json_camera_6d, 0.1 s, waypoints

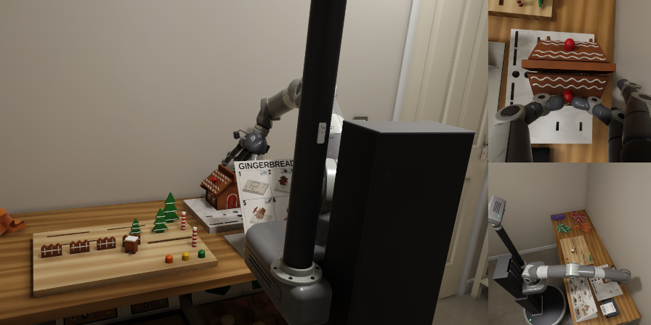R -18 52 1575, -43 90 8, -45 -29 84, 11, tips 0 -21 158, 30 95 177, 0 14 160, -30 95 177. Base. Camera 594, 7 -96 -26
{"arm": {"position": [-0.018, 0.052, 1.575], "rotation": [-0.783, -0.324, -0.531, -0.451, -0.293, 0.843], "gripper": 0.011, "thumb": [0.000, -0.021, 0.158], "index": [0.030, 0.095, 0.177], "middle": [0.000, 0.014, 0.160], "ring": [-0.030, 0.095, 0.177]}, "base": [0.000, 0.000, 0.000]}

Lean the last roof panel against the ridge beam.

{"arm": {"position": [-0.018, 0.052, 1.574], "rotation": [-0.788, -0.314, -0.530, -0.451, -0.293, 0.843], "gripper": 0.000, "thumb": [0.000, -0.019, 0.157], "index": [0.030, 0.095, 0.176], "middle": [0.000, 0.010, 0.158], "ring": [-0.030, 0.094, 0.177]}, "base": [0.000, 0.000, 0.000]}
